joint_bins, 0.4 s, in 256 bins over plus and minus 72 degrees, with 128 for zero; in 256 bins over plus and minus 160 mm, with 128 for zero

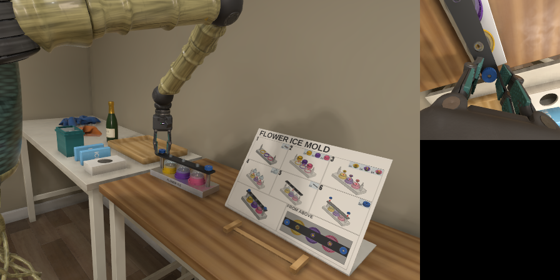R joints 108 25 46 101 -79 -52 -153, 725 -76 117, 0 0 -100, -63 78 0, 38. Torso joints 825. Base. Camera -172 -769 451, 86 44 -25, 47 -88 6

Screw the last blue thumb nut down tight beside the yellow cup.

128 128 127 128 128 129 144 45 128 128 128 128
